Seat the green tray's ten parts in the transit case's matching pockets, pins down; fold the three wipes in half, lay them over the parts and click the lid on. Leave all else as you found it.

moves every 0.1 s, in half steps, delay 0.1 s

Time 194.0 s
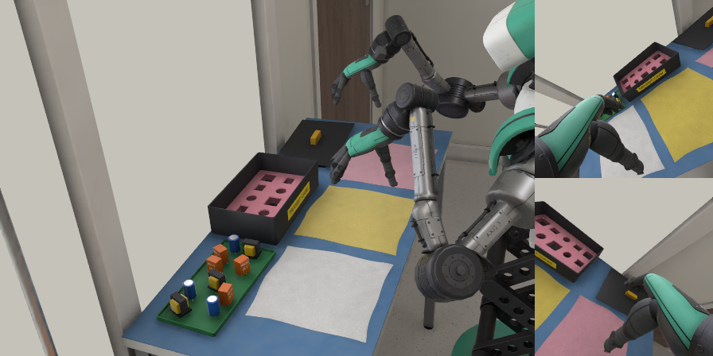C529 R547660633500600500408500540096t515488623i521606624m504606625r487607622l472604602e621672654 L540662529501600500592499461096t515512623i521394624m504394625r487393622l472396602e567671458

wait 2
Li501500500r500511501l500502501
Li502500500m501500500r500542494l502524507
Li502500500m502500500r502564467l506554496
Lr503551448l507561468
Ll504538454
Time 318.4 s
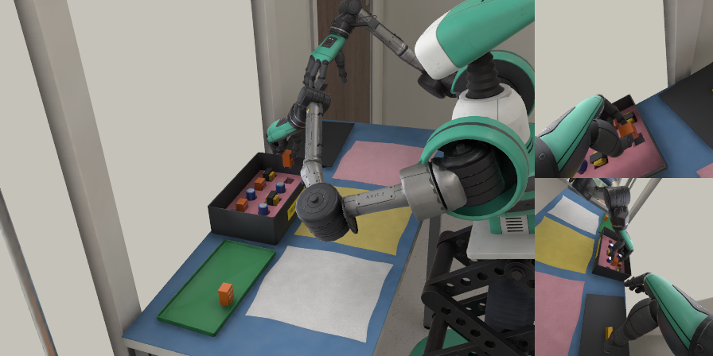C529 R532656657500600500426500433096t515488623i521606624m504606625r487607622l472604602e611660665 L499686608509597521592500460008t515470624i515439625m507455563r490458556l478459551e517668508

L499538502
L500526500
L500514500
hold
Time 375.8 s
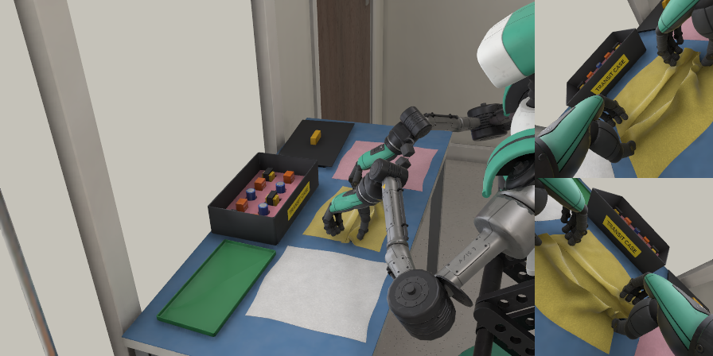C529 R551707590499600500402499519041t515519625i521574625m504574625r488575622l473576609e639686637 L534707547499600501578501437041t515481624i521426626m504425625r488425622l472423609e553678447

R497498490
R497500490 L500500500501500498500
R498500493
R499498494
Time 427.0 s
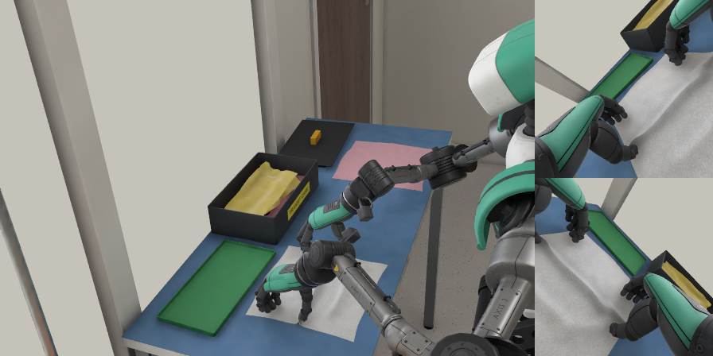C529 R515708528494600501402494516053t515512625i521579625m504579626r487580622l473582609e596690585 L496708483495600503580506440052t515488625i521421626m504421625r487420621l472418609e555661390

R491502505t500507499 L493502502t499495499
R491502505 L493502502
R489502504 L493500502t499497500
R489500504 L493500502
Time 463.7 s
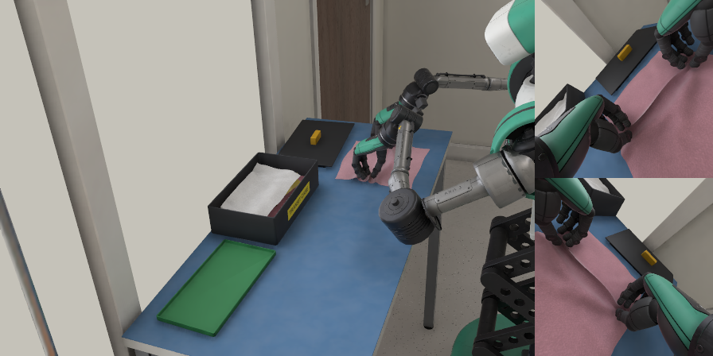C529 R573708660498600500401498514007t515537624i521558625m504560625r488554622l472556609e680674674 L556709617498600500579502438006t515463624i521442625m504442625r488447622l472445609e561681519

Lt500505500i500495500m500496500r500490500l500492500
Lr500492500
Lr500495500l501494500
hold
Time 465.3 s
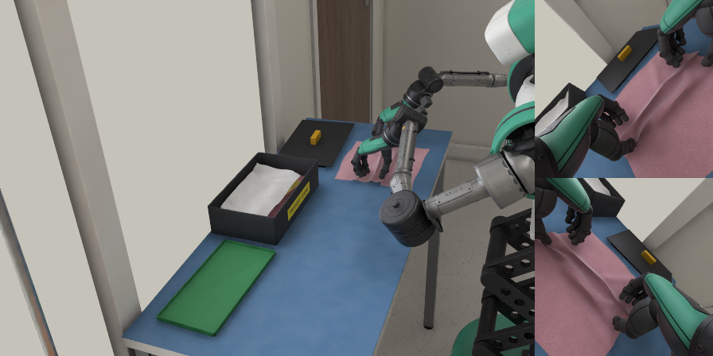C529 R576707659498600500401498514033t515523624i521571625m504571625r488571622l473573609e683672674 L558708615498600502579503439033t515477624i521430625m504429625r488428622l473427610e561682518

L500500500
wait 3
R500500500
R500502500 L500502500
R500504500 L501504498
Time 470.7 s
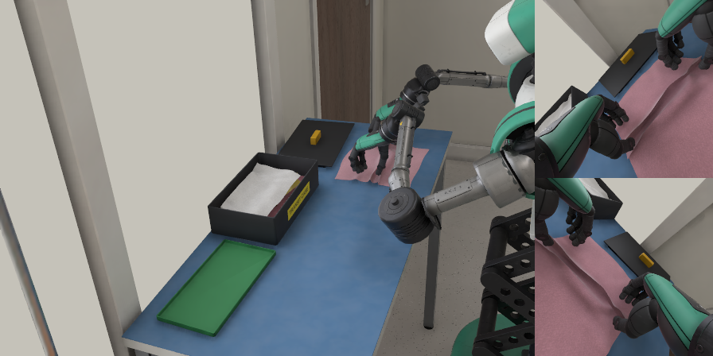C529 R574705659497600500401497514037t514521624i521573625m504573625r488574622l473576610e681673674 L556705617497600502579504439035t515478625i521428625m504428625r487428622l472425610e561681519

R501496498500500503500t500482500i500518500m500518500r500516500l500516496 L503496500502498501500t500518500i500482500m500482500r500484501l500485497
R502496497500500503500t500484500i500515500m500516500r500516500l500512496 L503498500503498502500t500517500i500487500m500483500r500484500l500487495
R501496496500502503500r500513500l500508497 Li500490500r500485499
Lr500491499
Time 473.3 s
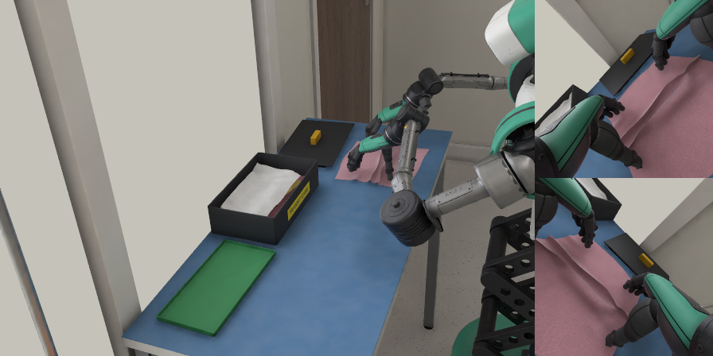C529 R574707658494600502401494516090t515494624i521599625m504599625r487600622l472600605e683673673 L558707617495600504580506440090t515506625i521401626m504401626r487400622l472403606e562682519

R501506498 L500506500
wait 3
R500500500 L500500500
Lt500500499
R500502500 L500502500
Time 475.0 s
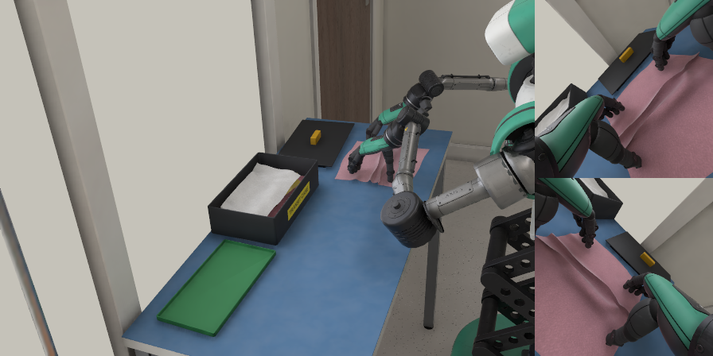C529 R574708657494600502401494516088t515496625i521599625m504599625r487600622l472600605e683674673 L558708617495600504580506440088t514504625i521401626m504401626r487400622l472402606e562683519

R512504494t501497500 L515504494
R512502494t501495499 L515504494t502505499
R512504494 L516504495t502507499
R514502495t502493499 L515504494t502508499
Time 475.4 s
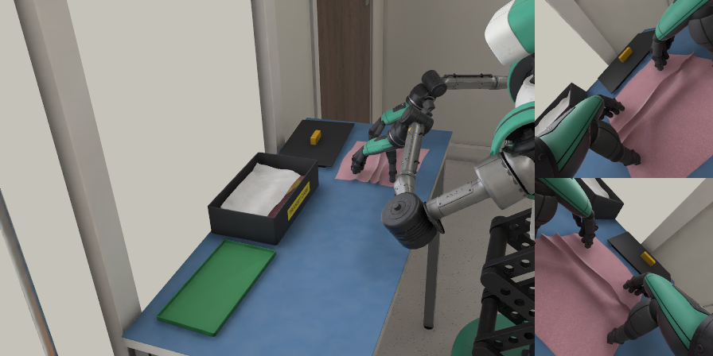C529 R576708657494600501401494516087t514497625i521599625m504599625r487600622l472600605e685672673 L560708615495600504580506440085t514501625i521401626m504401626r487400622l472402606e562683518

R514502495 L515504494
R511502496t502494499 L515502494t502506498
R509502495 L515504494t502506498
R512502494 L514504495t502506498
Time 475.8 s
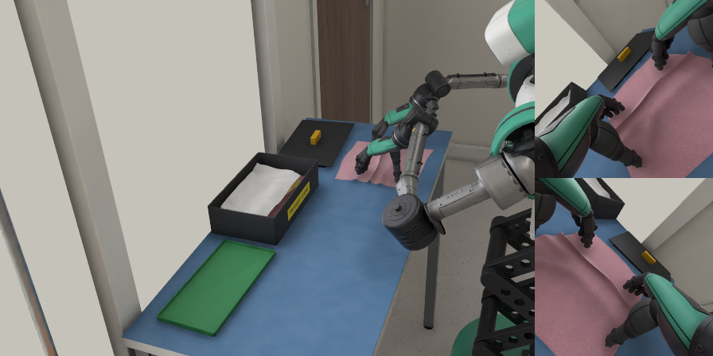C529 R578708656494600502401494516090t515494625i521599625m504599625r487600622l472600605e687670673 L563708614495600504580506440089t515505625i521401626m504401626r487400622l472402606e563684518

R512502494 L514502495
R511502496t501498499 L515502494
R511502496 L515502494
R512502494t501498498 L512502494
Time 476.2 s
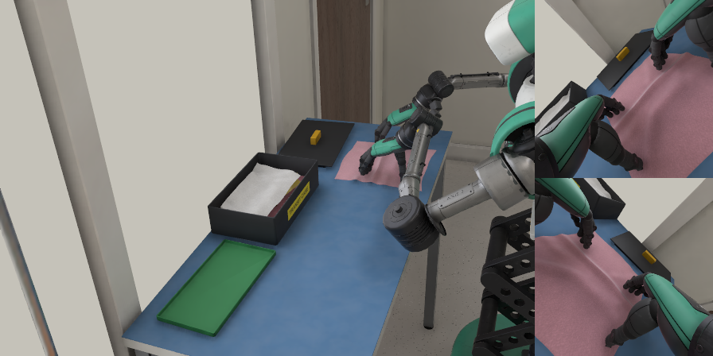C529 R580708655494600501401494515090t515494625i521599625m504599625r487600622l472600605e689669673 L566708613495600504580506440092t516508624i521401626m504401626r487400622l472402606e563685518

R511502496 L511502496t501502500
Rt502497499 Lt501501500
L503504500
R500502500
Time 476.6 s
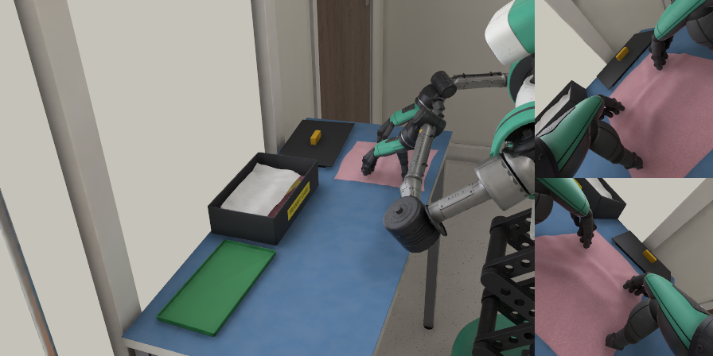C529 R582708654494600501401494515090t515494624i521599625m504599625r487600622l472600605e691669673 L567708613495600504580506440091t515507624i521401626m504401626r487400622l472402606e563685518

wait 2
R500500500t501498500 Lt501501500
R500498500499500502500 L500500500
R497496500 L499496502
R496492502 L496494502t500501500
R492488504t500500501 L490492503
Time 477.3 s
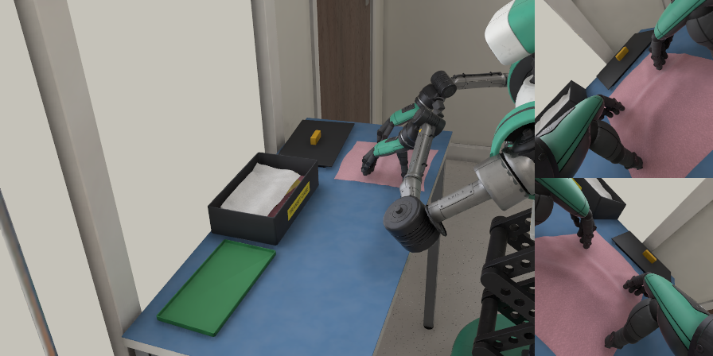C529 R582708654494600501401494515092t516492624i521599625m504599625r487600622l472600605e691669673 L567708613495600503580506440091t516507624i521401626m504401626r487400622l472402606e563685518

R488490506t499502501 L484492505t499498500
R480494510 L477494507
R475496513 L473496509
R473498515 L471498508
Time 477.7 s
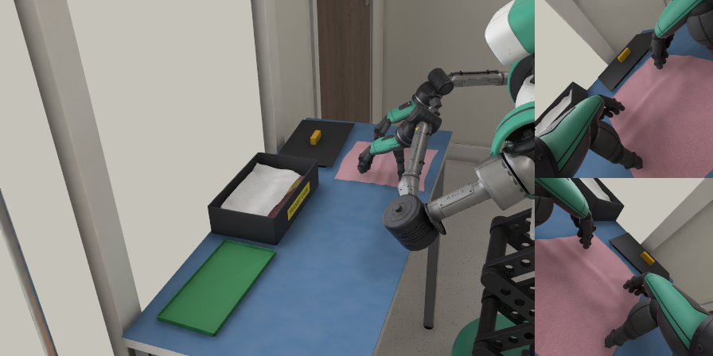C529 R579706656494600501401494515091t515493625i521599625m504599625r487600622l472600605e688669674 L564707614495600504580506440090t515506624i521401626m504401626r487400622l472402606e563684518

R476500514 L472500506
R481504511 L478502506
R484506508 L486506505
R489506504 L492506504
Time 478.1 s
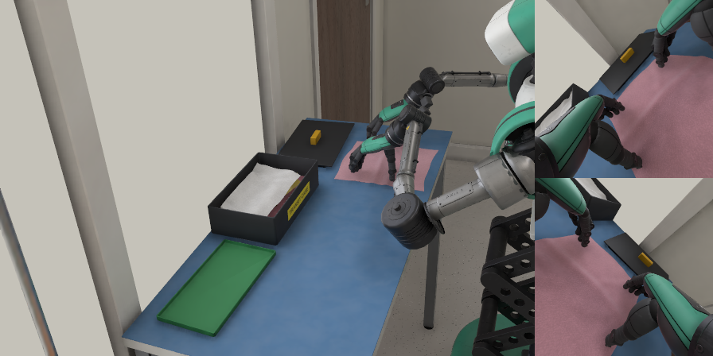C529 R574706659494600501401494516090t515494625i521599625m504599625r487600622l472600605e684671674 L558707615495600504580506440090t515506624i521401626m504401626r487400622l472402606e562683518

R494506505 L494508501
R498504503 L494504501
R499502502 L497504500
hold
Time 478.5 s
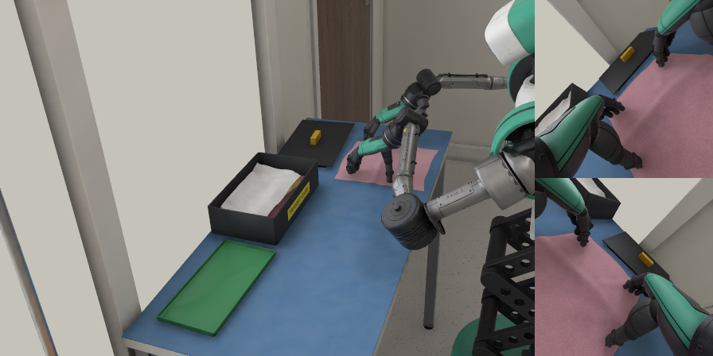C529 R573708660494600501401494516090t515494625i521599625m504599625r487600622l472600605e682673674 L557708616495600504580506440090t515506624i521401626m504401626r487400622l472402606e562683518

hold
Rt500501500
hold
Lt500499501
hold
R500502500
Rt499501500
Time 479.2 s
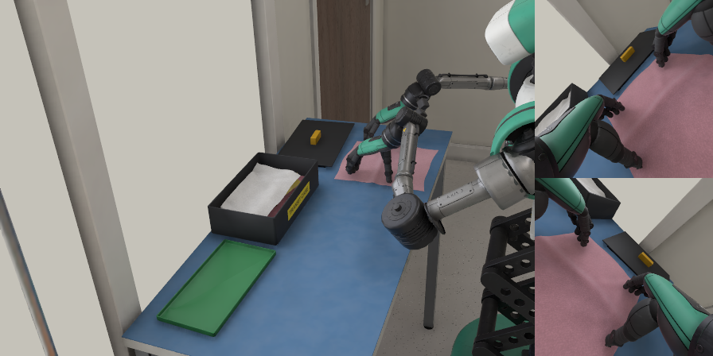C529 R573708660494600501401494516090t515494624i521599625m504599625r487600622l472600605e682673674 L557708616495600504580506440090t515506625i521401626m504401626r487400622l472402606e562683518

R498504499
hold
R500502500
Rt500502500 Lt499500499
hold
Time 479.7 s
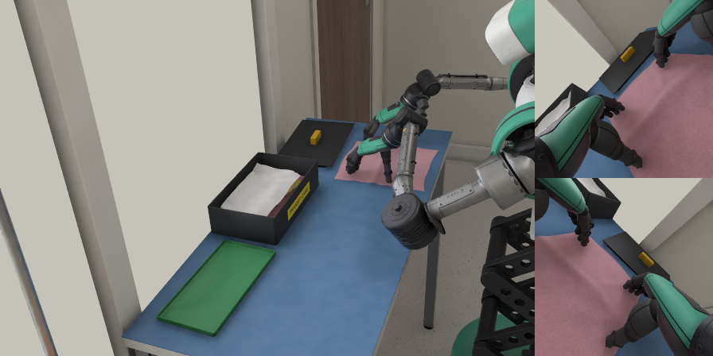C529 R573708659494600501401494516091t515493624i521599625m504599625r487600622l472600605e682673674 L557708616495600504580506440090t515505625i521401626m504401626r487400622l472402606e562683518

Rt500502500
hold
hold
hold
R495502504t500503501 L496502502
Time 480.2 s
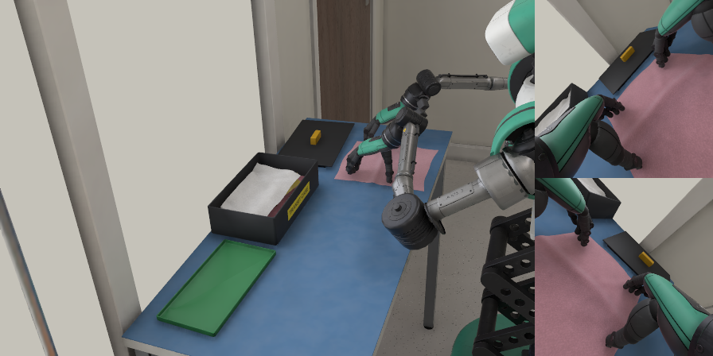C529 R573708659494600501401494516090t515494624i521599625m504599625r487600622l472600605e682673674 L557708616495600504580506440090t515506624i521401626m504401626r487400622l472402606e562683518

R492502504 L490502503
R489500504 L489500504
R488502503 L489502504t500497501
R486502505 L489502504
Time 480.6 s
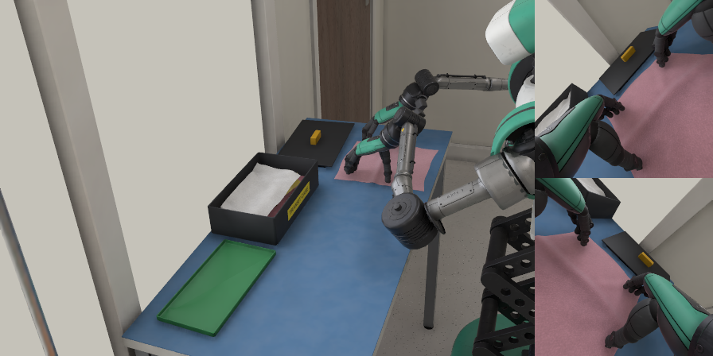C529 R571708660494600501401494516091t515493624i521599625m504599625r487600622l472600605e681674673 L555708617495600503580506440092t515507624i521401626m504401626r487400622l472402606e562683518

R489500504t500504501 L489502504
R489500504t500505501 L489502504t500495501
R489500504 L489500504
R488502506 L488502506
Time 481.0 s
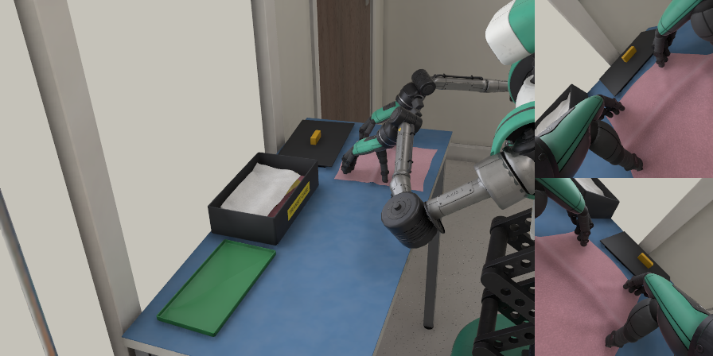C529 R569708661494600501401494516090t515494624i521599625m504599625r487600622l472600605e679676673 L553708617495600503580506440092t515508624i521401626m504401626r487400622l472402606e562683519

R489502504 L488502506t499495501
R489502504 L491502505
R489502504 L489502504
R489502504t499504501 L489502504t500495501
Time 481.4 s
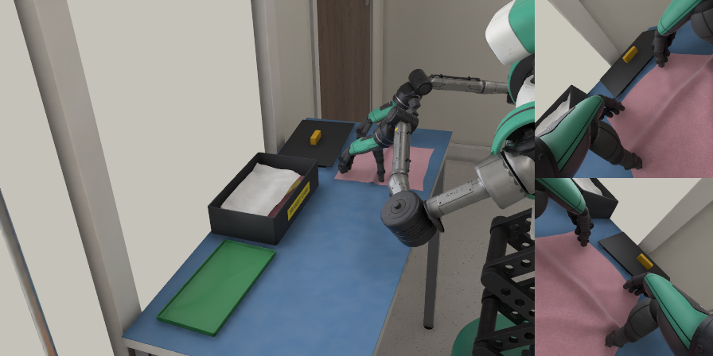C529 R567708662494600501401494516090t515494624i521599625m504599625r487600622l472600605e676677673 L551708618495600503580506440091t515506624i521401626m504401626r487400622l472402606e562682519

R489500504 L489502504
hold
R498502503 L496500502
R499502502
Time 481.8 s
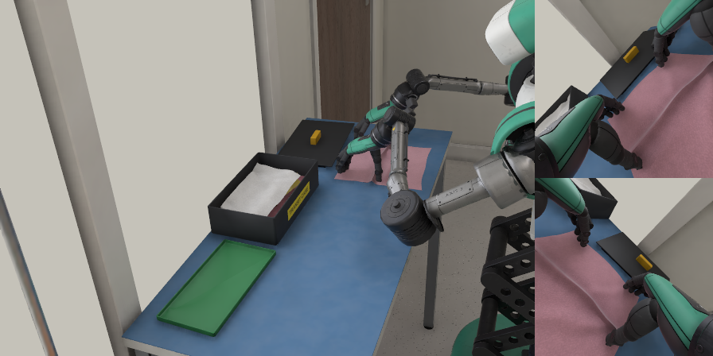C529 R566708662494600501401494516089t515495625i521599625m504599625r487600622l472600605e675678673 L550708619496600503580505440091t515506624i521401626m504401626r487400622l472402606e562682520

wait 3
R500500500i500498500m500498500r500499500l500498501 Lt500495501i500501500m500502500r500502500l500502501
R500498500t500505500i500495500m500495500r500496500l500496502 L500498500t500494500i500504500m500504500r500505500l500504502
R499492502t500504500 L500492500t500495500m500504500
R499486502i500495500m500495500r500496500l500496502 L499488502t500496500i500504500m500504500r500505500
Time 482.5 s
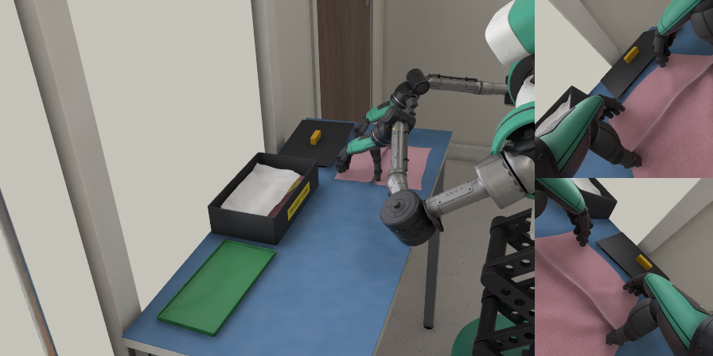C529 R566708662494600501401494516083t515498625i521595625m504596625r487597622l472597606e675678673 L550708619495600503580506440083t515502625i521404626m504403626r487404622l472405607e562682520

R497482500t500503500r500496500 L499486502t500498500i500504500m500504500
R497482500t500506500i500496500r500493500l500495502 L496486502t500496500i500501500m500501500r500504500l500502501
R493488502t500500499i500499500r500499500l500499500 L492490504t500487501i500505501m500502500r500503500l500503501
R488494506500498500500t500503500i500497500m500498500r500497500l500497501 L488496506t500499500i499500500m500501500r500502500l500501501
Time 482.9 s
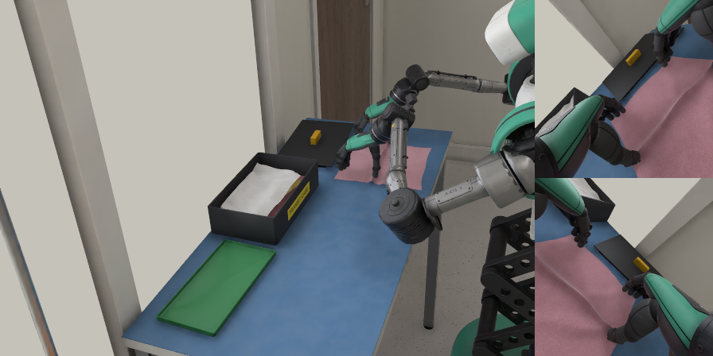C529 R565704663494600501401493516074t515503625i521591625m504592625r488591622l472592608e674677673 L549705619495600504580506440075t515497625i521407626m504407626r487408622l472407608e561681520

R488502506t500499500i500501500m500499500r500501500l500502499 L488500506t500494500i500504500m500503500r500499500l500499499
R492506504 L489502504t500506499i500499499m500501500r500498500
R496510502 L493506502
R497510500 L496508502
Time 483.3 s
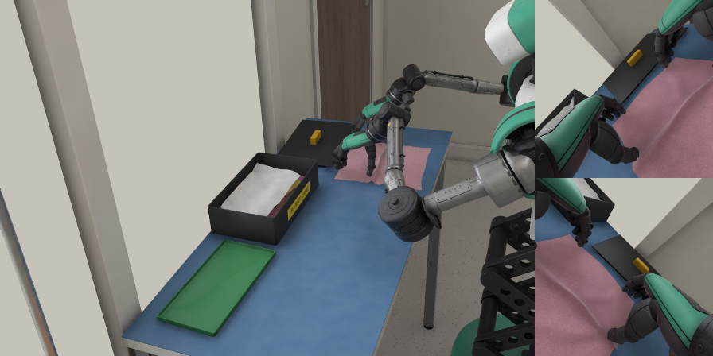C529 R563705664494600501401494515074t515502625i521591625m504591625r488592622l473590609e672678673 L547706620495600504580506440070t515494625i521410626m504409626r487408622l473410609e561681521

R500512500 L497510500
R500512500 L498510499
R500512500 L498508499t500501500
R500506500t501499500 L500504500
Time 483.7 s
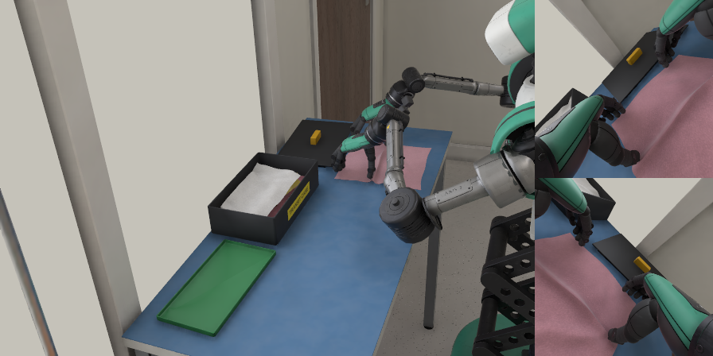C529 R563707664494600501401494515074t514502625i521591625m504591625r488592622l473590609e672679672 L546708620495600504580506440074t515497624i521408625m504409626r487408622l473410609e562681521

R501504498
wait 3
Rt502500500 L500500500
R500502500 L500502500
L500504500
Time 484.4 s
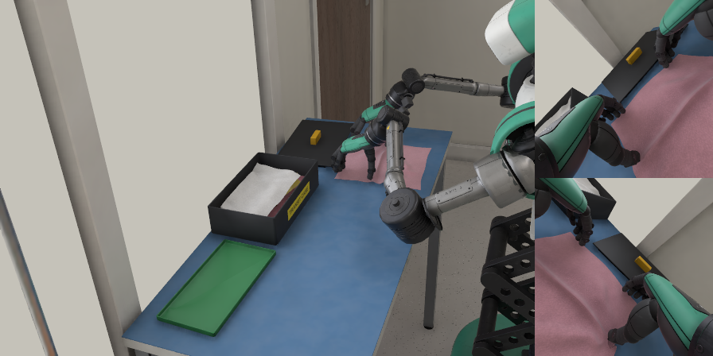C529 R563708664494600501401494515075t514501624i521591625m504591625r488592622l473590609e672679672 L546708620495600504580506440075t515498624i521408625m504409626r487408622l473410609e562681521

L500504500
Rt502501500 L500504500
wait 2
R501502498 L501504498
R504502498 L505504496
R505502496 L509504495
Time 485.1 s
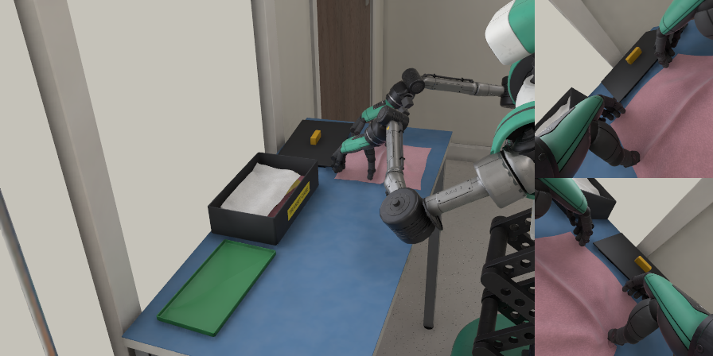C529 R563708664494600501401494515074t514502624i521591625m504591625r488592622l473590609e672679672 L546708620495600504580506440075t514498624i521408625m504409626r487408622l473410609e562682521

R508502496t503500500 L511504496
R508502496t503498500 L511504496t502503500
R509502495 L511504496t502505500
R509502495t503496500 L512504494t503506500
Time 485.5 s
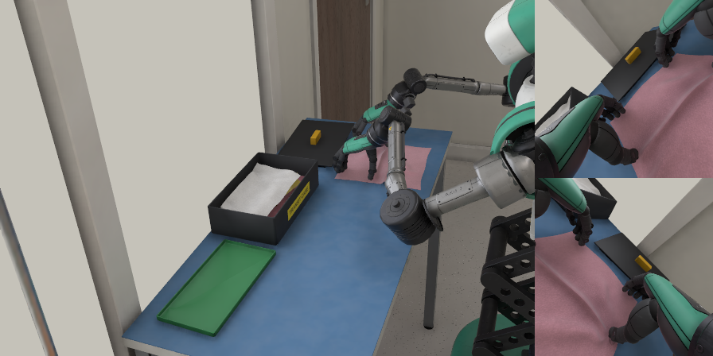C529 R564708664494600501401494515071t514505624i521591625m504591625r488592622l473590609e673678673 L548708620495600504580506440070t514494624i521408625m504409626r487408622l473410609e562682520

R509502495t503495500 L512504494t503507500
R508502496 L512504494t503508500
R508502496t503494500 L512504494t502508500
R508504496t502494500 L511504496
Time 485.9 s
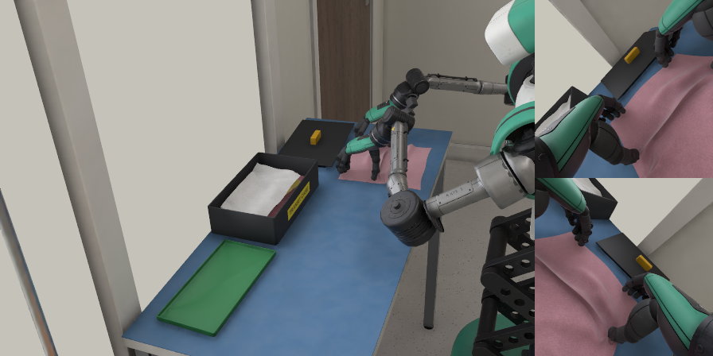C529 R566708663494600501401494515072t516504624i521591625m504591625r488592622l473591609e675678673 L549708619495600504580506440072t515496625i521408625m504409626r487408622l473410609e562683520

Lt502507499
Rt501494499
Lt502506499
R501502498t502494499 L503504500
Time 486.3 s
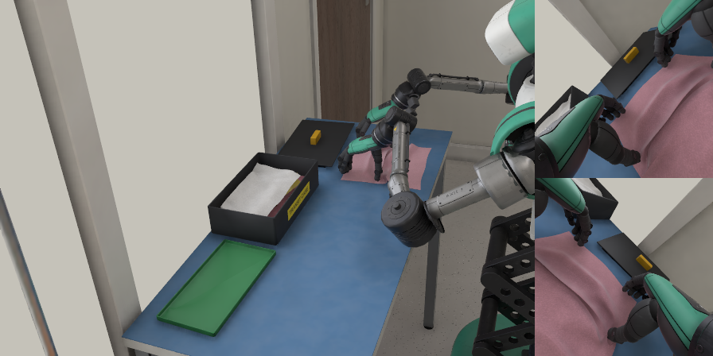C529 R566708662494600501401494514074t515503625i521591625m504591625r488592622l473591609e676677673 L551708618495600504580506440075t515499625i521408625m504409626r487408622l473410609e562683519

hold
hold
Rt501497500 Lt501504499
Rt501498500
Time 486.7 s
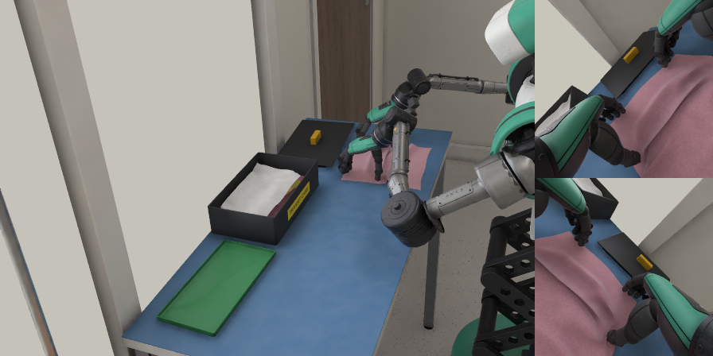C529 R567708662494600501401494515077t516500624i521591625m504591625r488592622l473591609e676677673 L551708618495600504580506440076t515499625i521408625m504409626r487408622l473410609e562683519

Rt501499500
Lt501503500
Rt501501500i500499500m500498500r500499500l500498501 Lt501500500i500502500m500501500r500502500l499501500
Rt500508500i500493500m500493500r500494500l500493501 Lt500492500i500508500m500507500r500507500l499507500
R500498500t500513500i500488500m500488500r500489500l499488500 L503500500t500488500i500512500m500512500r500512500l499511500
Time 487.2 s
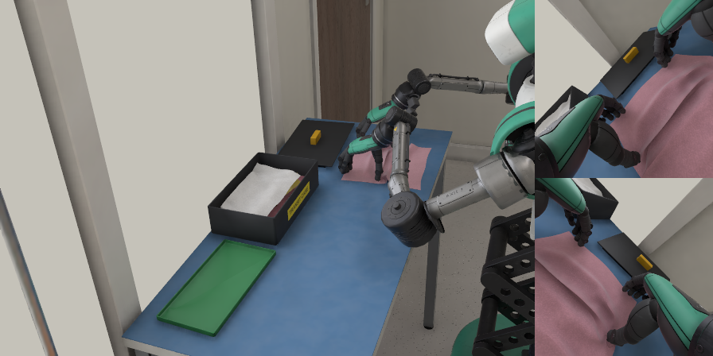C529 R567708662494600501401494515075t515500624i521591625m504590625r488591622l473590609e676677673 L551708618495600504580506440075t515499624i521409625m504409626r487409622l473412610e562683519

R500494500500502500500t500514500i500488500m500488500r500489500l499490500 L501496498t500486500i500512500m500512499r500512500
R500490500t500513500i500494500m500495500r500490500l500498499 L500490500t500487500i500505500m500505499r500506500l500502499
R503486500t500504500i500495500m500495500r500495500l500499500 L503484500t500496500i500505500m500505500r500505500l500501500
R504484498t500503500r500497500 L507482498t500497500
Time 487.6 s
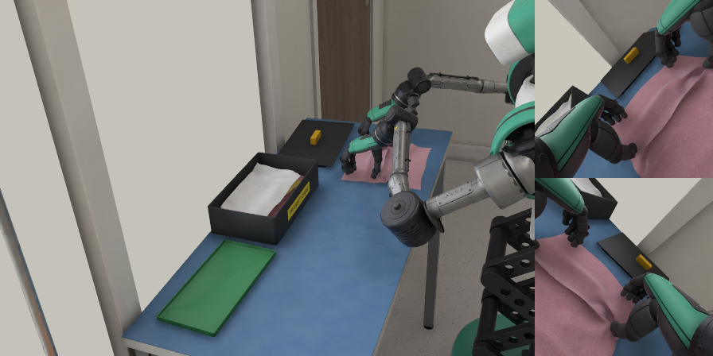C529 R567707662494600501401494515049t515515624i521579625m504579625r488578622l472579609e676677673 L551707618495600504580506440048t515484624i521421625m504421625r487421622l472421609e562683519

R509486495i500499500m500499500r500496500l500496500 L511486496498500499500t500499500i500502500m499500500r500506500l500504500
R515490494500500497500t500510499i500495499m500498499r500495500l500495500 L515492494t501490499i500505499m500502499r500502500l500501500
R519496495t500502500i500499500m500499500r500500499l501500500 L520496490498500499500t500498500i500501500m500501500
R522496492500500497500t500505500i500496500m500497500l500502500 L524498488497502498500t500494500i500504500m500503500r500499500
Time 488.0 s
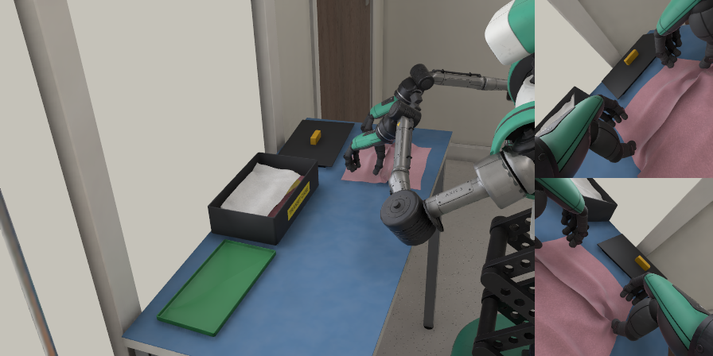C529 R569704661495600501401495516040t515520624i521574625m504576625r488573622l472575609e677675674 L553705617496600503580505440039t515479624i521426625m504424625r488425622l472423609e562682520

R523498490500500497500t500497501i501502501m500500501 L526498490t499503501i500498501m500500501r500499500
R525498491500498497500r500501500 L526498490
R525500491500498497500i500502500m500501500 L526500490500500497500i500498500
R525500491 L524500488498500496500t500502500
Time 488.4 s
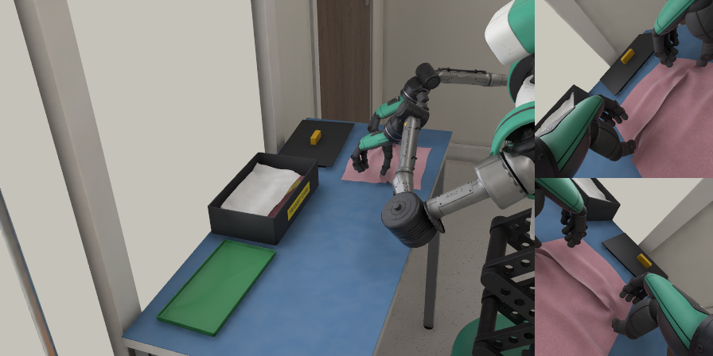C529 R574704659497600501401496515041t515519625i521575626m504575626r488576621l472578609e681672674 L559704615497600502579504439041t515481625i521425626m504425626r487424622l472423609e563683519

R522498492498500496500 L523498490
R519498492 L522498492498502499500
R515500494500500497500 L516500495498502499500
R511500496 L510500497
